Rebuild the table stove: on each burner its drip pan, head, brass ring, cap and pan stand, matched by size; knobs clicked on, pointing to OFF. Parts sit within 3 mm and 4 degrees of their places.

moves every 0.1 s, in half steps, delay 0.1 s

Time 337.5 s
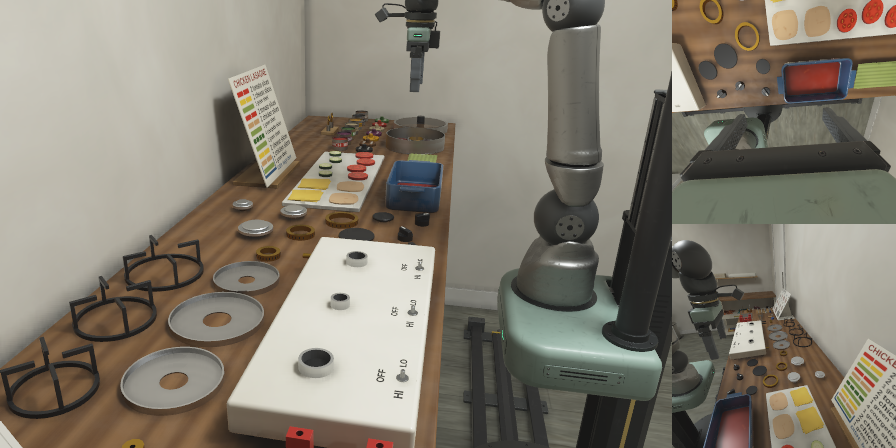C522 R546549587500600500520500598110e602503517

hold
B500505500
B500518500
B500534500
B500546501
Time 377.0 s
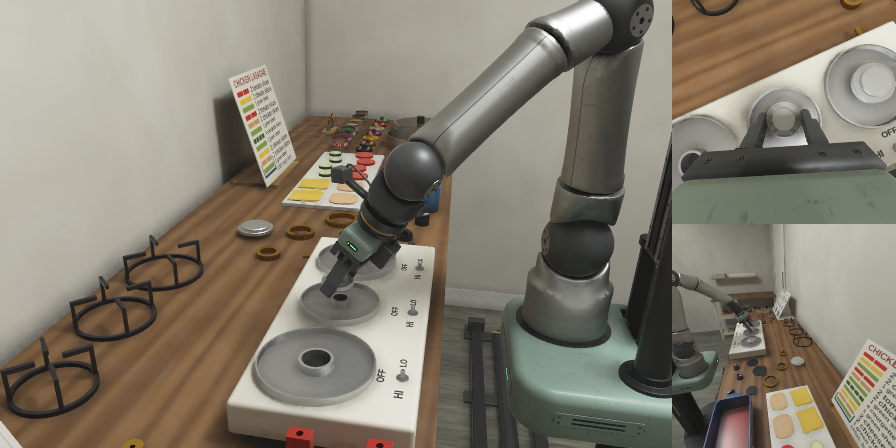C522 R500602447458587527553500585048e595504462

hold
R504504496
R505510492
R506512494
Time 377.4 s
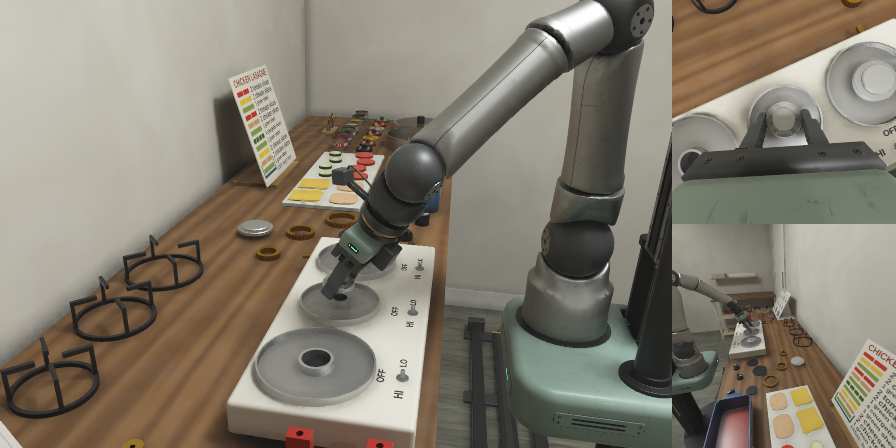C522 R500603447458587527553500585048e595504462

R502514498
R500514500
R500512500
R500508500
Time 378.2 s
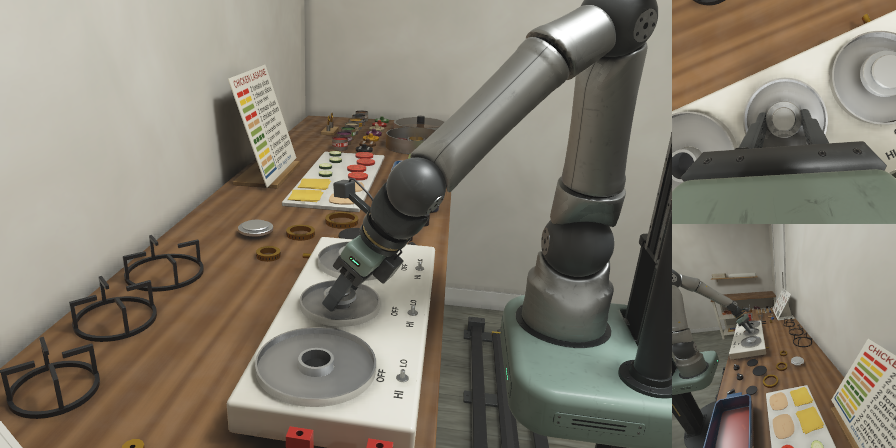C522 R501607446458587527553500585048e594505458

hold
R500500500500500500513
hold
R500496500
R500476502
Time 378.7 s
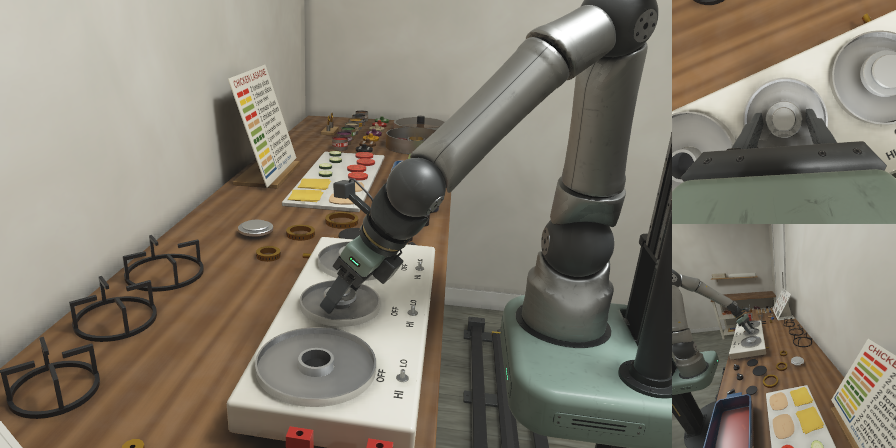C522 R501607446458587527553500585061e594504458

R497456510498500500500
R483446539496500496500
R468450571495500490500
R457468596493500487500
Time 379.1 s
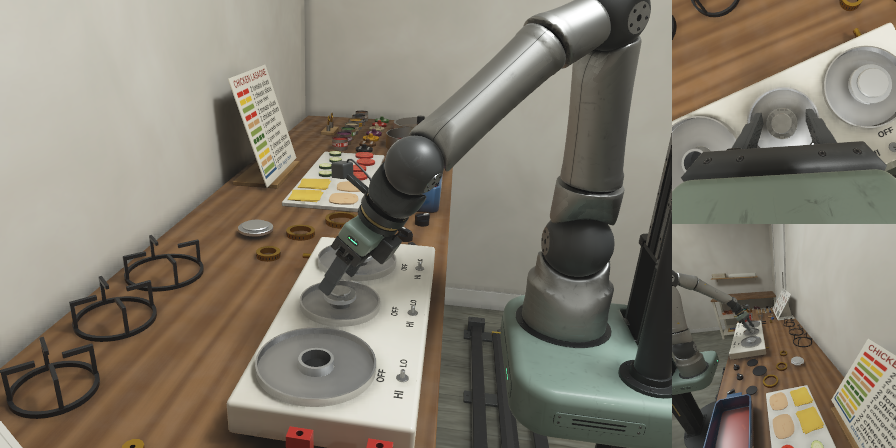C522 R498598452459588525553500585061e595503470

R454486608491500487535
R451500612491500487500
R451508614493500487500
R451514612493500487500
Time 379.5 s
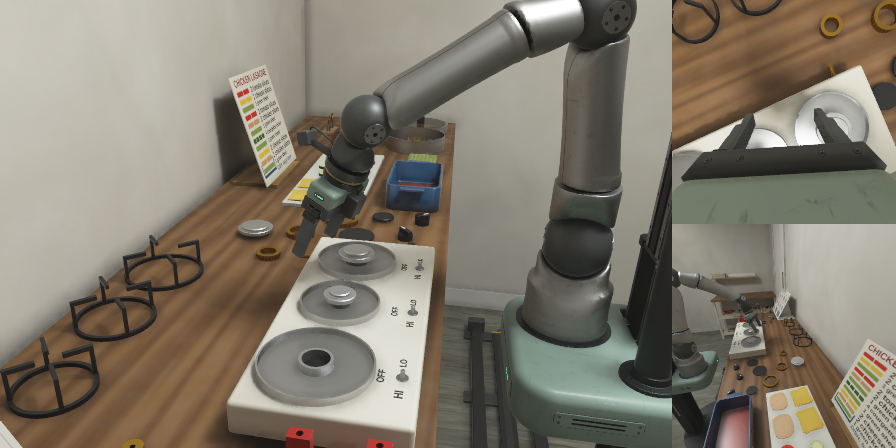C522 R488595476469593519553500585096e587504465

R451516612493500487500
R451520612493498487500
R453524614491498487500
R453526614491500487500
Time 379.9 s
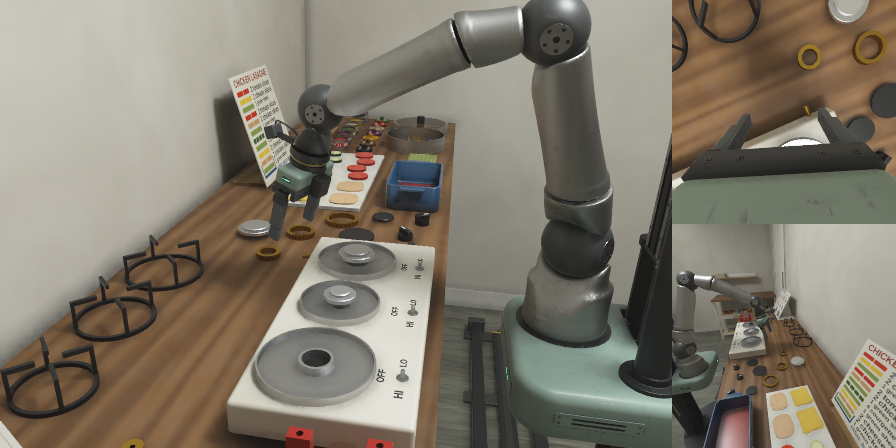C522 R477599500479597513552500585096e566511463

R453528612493500487500e392554535
R453530612493500489500e395562546
R455530610493502489500
R456532608493502489500
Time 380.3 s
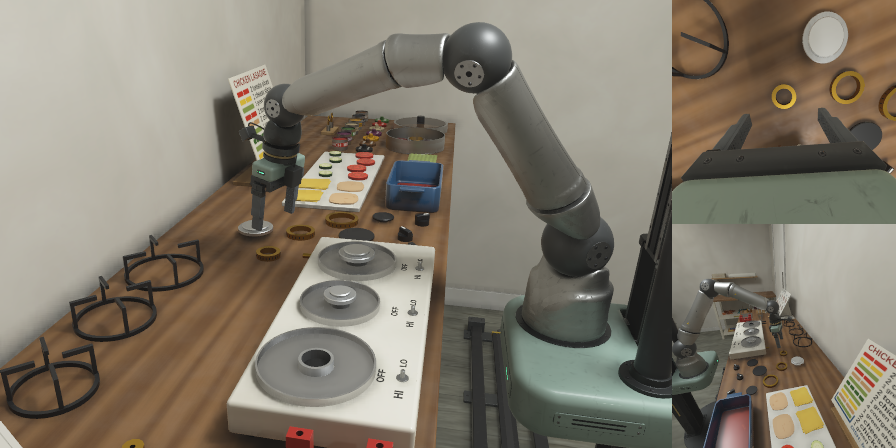C522 R467605525489599507552500585096e543525474

R456534602493500489500
R463532587493500491500
R471528566495500492500
R481520544498500496500
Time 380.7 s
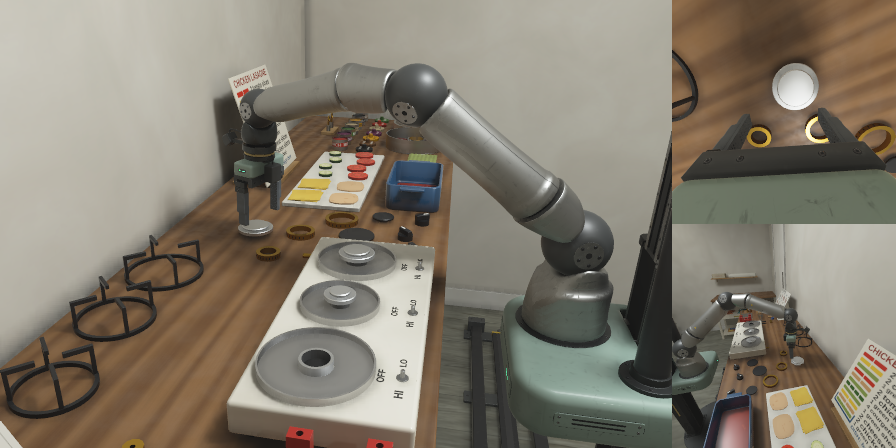C522 R458612545498600501553500585096e528541491

R488516527498500498500
R495508512
hold
hold
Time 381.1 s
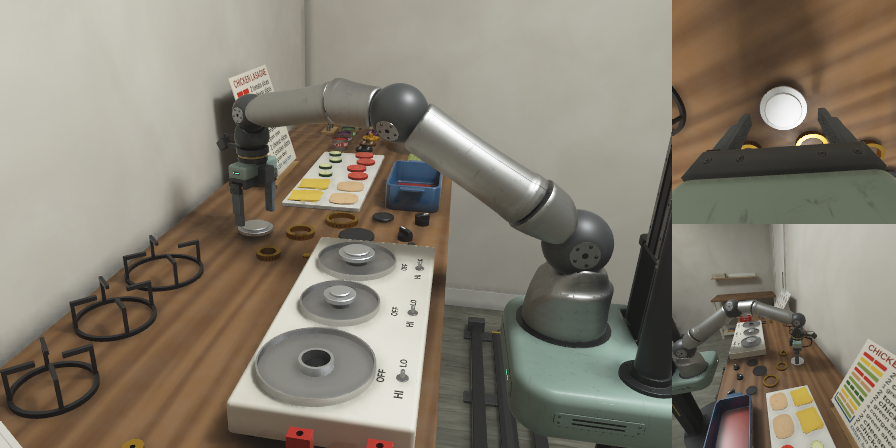C522 R456615551500600500553500585096e526545495

hold
R498514500
R498526500
R500530500
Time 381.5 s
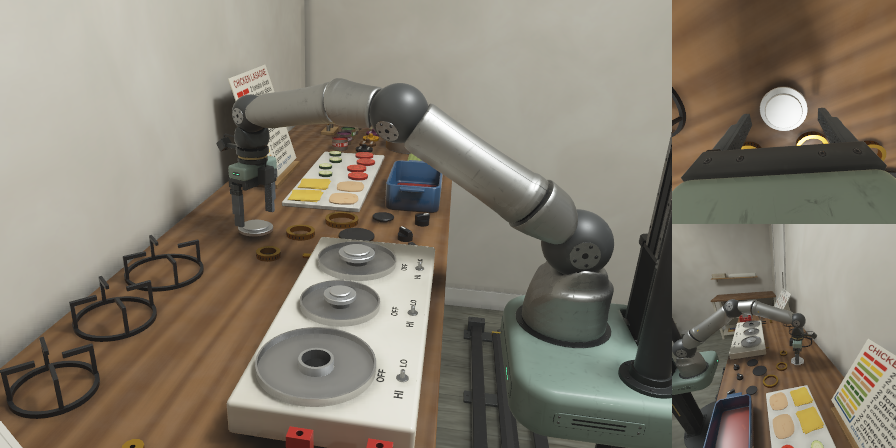C522 R455617550500600500553500585096e526546495

R500526500
R500520498
R500516500
hold
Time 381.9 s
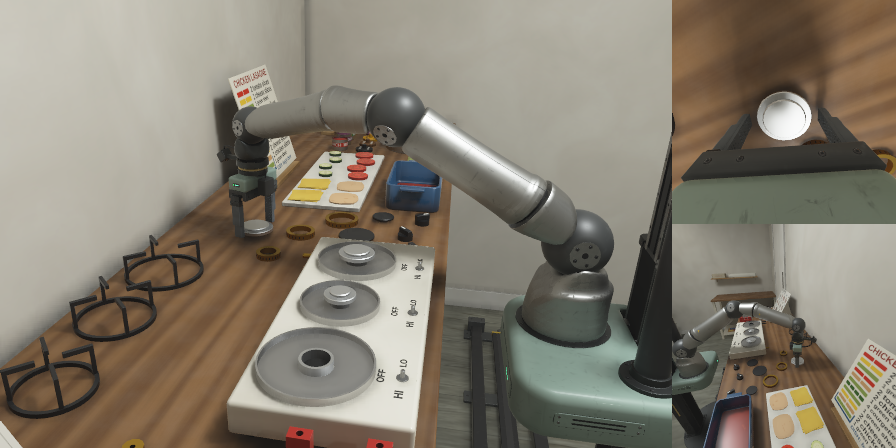C522 R455622550500600500553500585096e525547495

hold
R500498500500500500466
hold
R500500500
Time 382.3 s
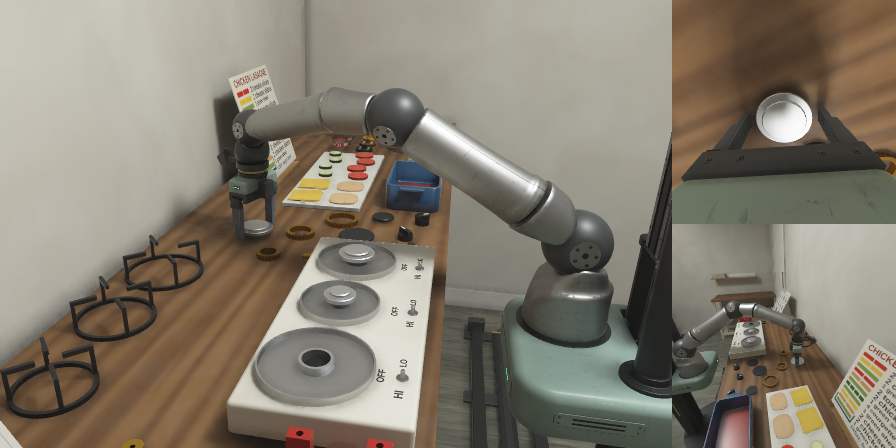C522 R455623550500600500553500585077e525547495

hold
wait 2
R503488492
R506476475
R513468443e516464451
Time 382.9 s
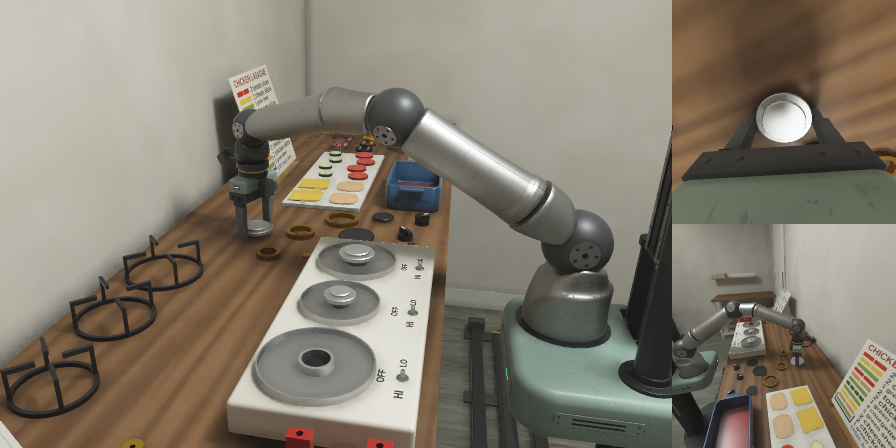C522 R456621549500600500553500585076e526545493

R521470412
R527470389
R531472383
R531474381
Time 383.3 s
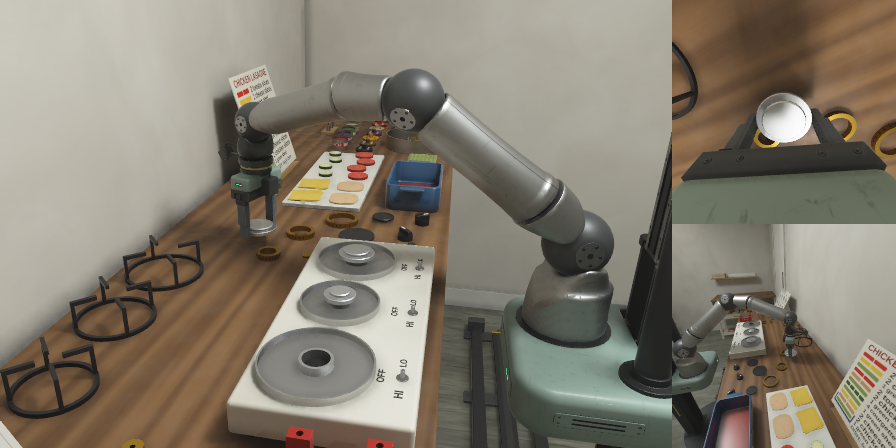C522 R461615529499600500553500585076e535532477

R531474381
R531474381
R531476379e553464440
R531478379
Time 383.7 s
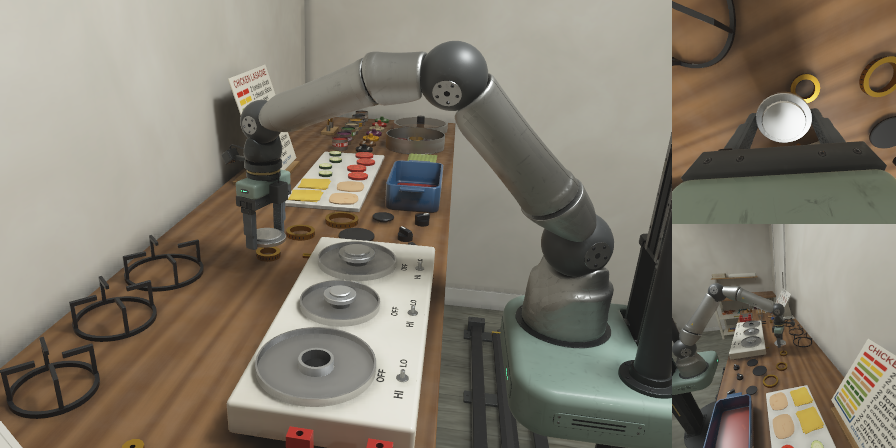C522 R468609503499600500553500585076e547523463

R530480377
R531478379
R531480379
R531482381
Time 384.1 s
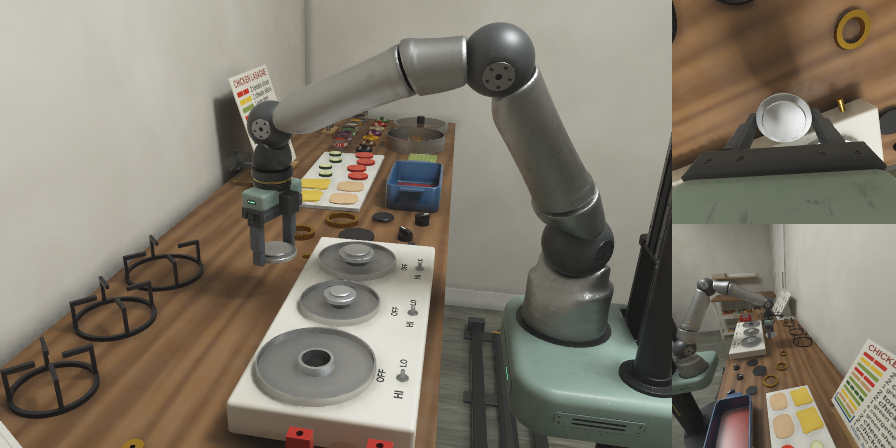C522 R474605476499600500553500585076e559517454

R531482379e543490466
R531482379e539494465
R530484377
R531486379
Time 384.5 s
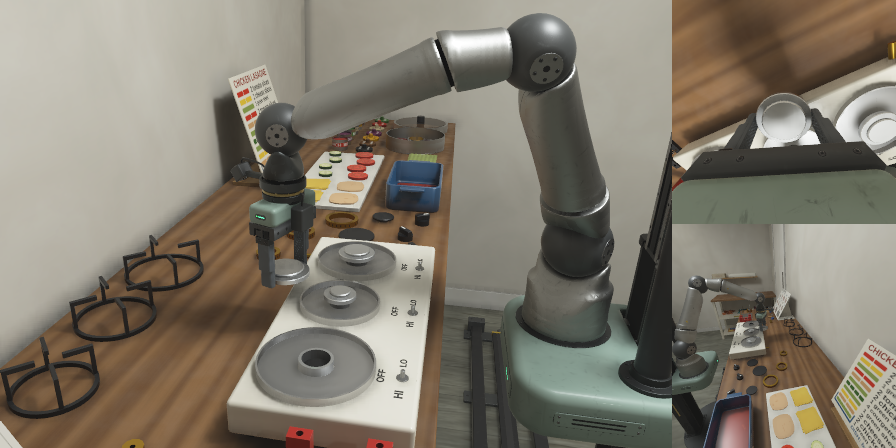C522 R481601449500600500553500585076e569515447

R531488379
R529492381
R529496387
R524502404
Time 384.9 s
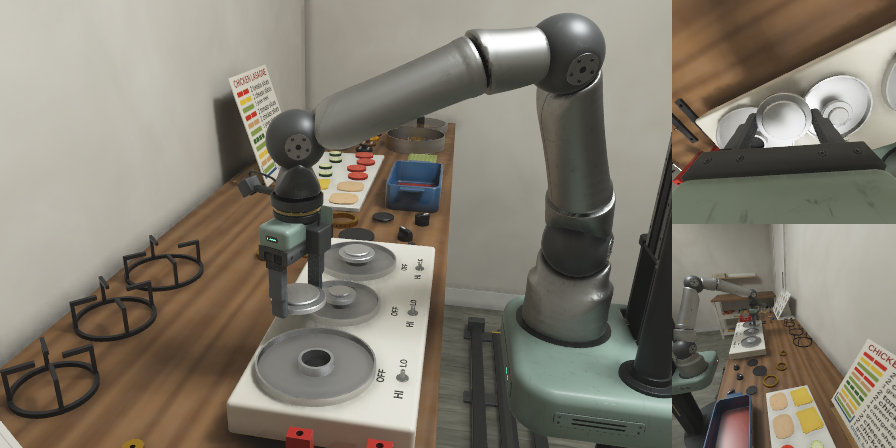C522 R488599423500600500553500585076e573516440

R520506424e509514467
R512514451
R508516471
R501510490
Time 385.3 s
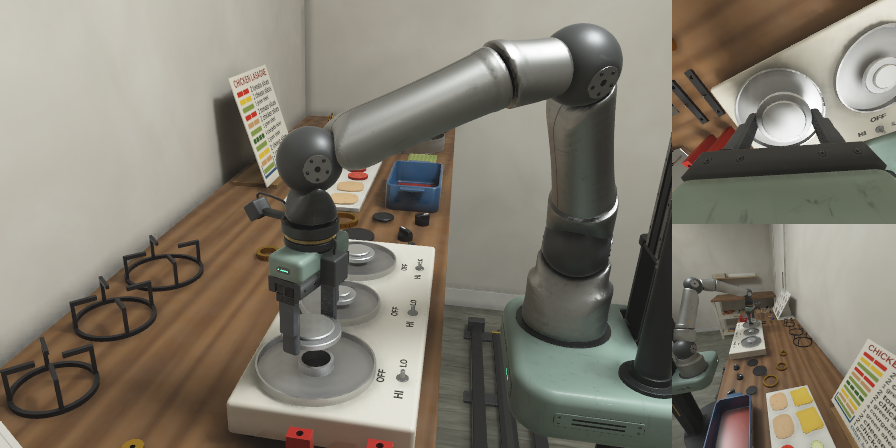C522 R492601408500600500553500585076e575518435

hold
hold
hold
R506504496
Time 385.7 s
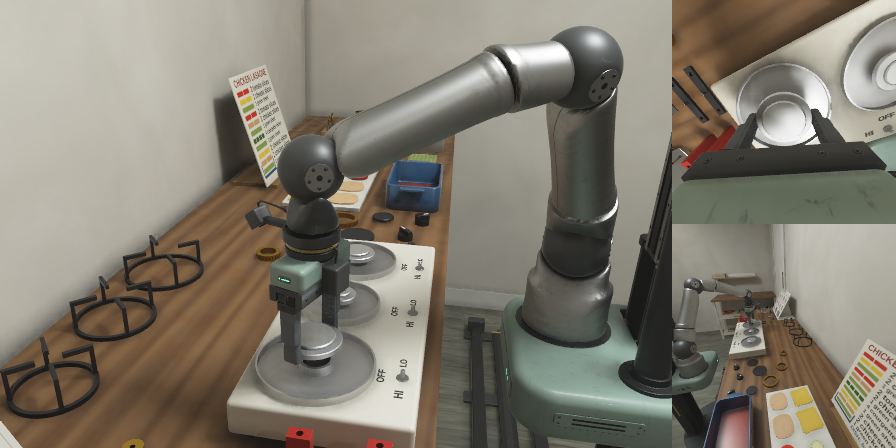C522 R492602407500600500553500585076e574518435

R509510491
R506512494
R500514498
R500514500
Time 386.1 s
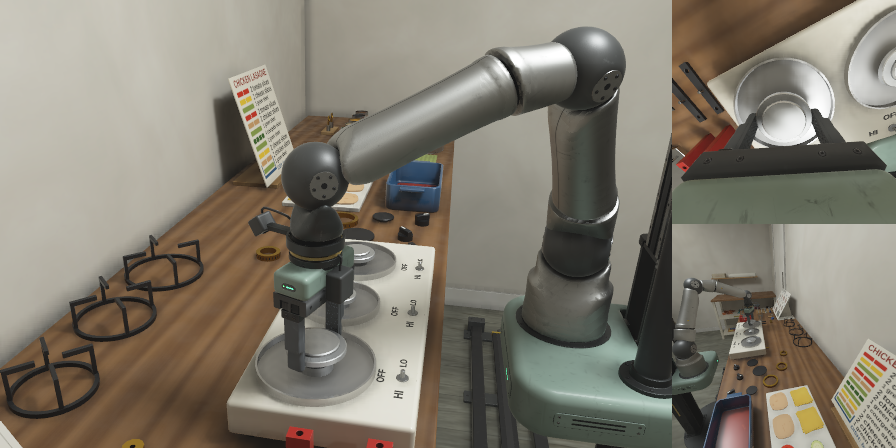C522 R493605406500600500553500585076e575519434

R500512500
R500508500
R500506500
hold
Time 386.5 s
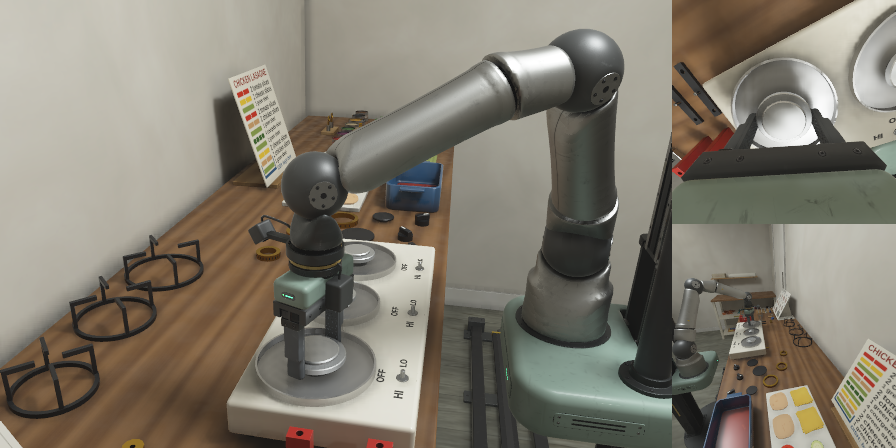C522 R493607406500600500553500585076e574519433

hold
hold
R500500500500500500513
hold
hold
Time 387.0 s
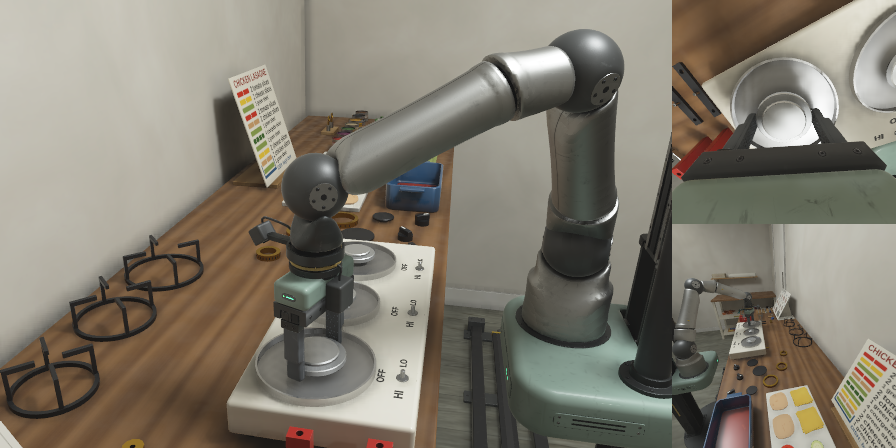C522 R493607406500600500553500585089e574519433

hold
R500488502
R500468504
R498458528
